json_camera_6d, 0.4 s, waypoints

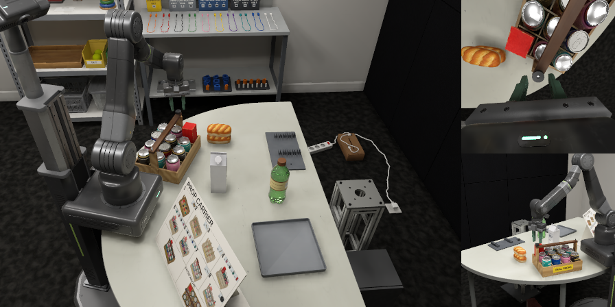R -241 -212 1735, -2 76 65, -97 15 -19, 40. Base. Camera 1184, 2 -76 -65
{"arm": {"position": [-0.241, -0.212, 1.735], "rotation": [0.243, 0.638, -0.731, -0.970, 0.147, -0.195], "gripper": 0.040}, "base": [0.000, 0.000, 0.000]}

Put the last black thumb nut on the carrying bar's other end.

{"arm": {"position": [-0.191, -0.212, 1.722], "rotation": [0.403, 0.605, -0.687, -0.915, 0.252, -0.315], "gripper": 0.040}, "base": [0.000, 0.000, -0.001]}
